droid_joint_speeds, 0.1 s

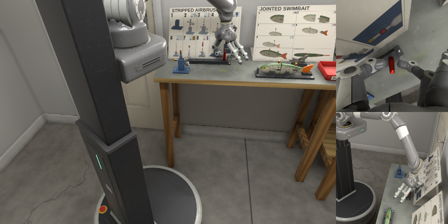R joints -28 77 -37 65 26 61 61, 734 78 858, -1 -6 -100, -1 -100 6, 25, tips 0 -25 158, 30 125 157, 0 23 160, -30 125 157. Torso joints 907. Base. Camera -343 -645 1471, 51 60 -62, 73 -68 -7

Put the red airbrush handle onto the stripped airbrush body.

[0.01, 0.05, 0.01, -0.05, 0.01, -0.02, 0.02, 0.83, 0.000, 0.000, 0.000, 0.000, 0.000, 0.000, 0.000, 0.000, 0.000, 0.000, 0.000, 0.000, 0.000, 0.000, 0.000, 0.00]
